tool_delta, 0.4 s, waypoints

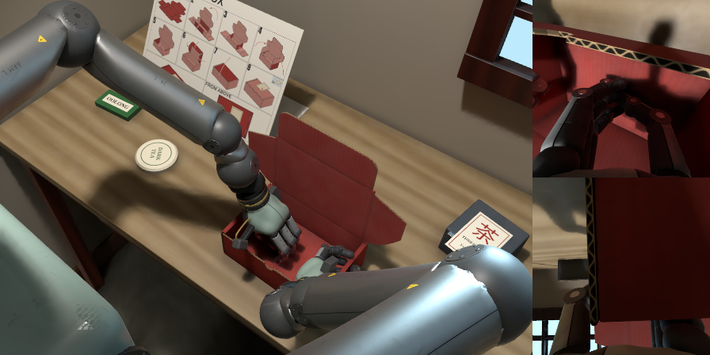R 142 921 523, 52 55 65, -78 0 62, 9, tips 0 -15 145, 23 11 145, 0 11 146, -23 4 140. L 23 972 592, 35 92 -18, -76 39 52, 0, tips 0 2 142, 23 -1 144, 0 -10 149, -23 0 145. Base. Camera 990, -1 78 63, 100 1 0

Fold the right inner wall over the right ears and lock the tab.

R502501501499503500516t500492500i500510501m500509501r500516506 L500498484498499500501t500503499i500493501m500501497r500493500 B500500500
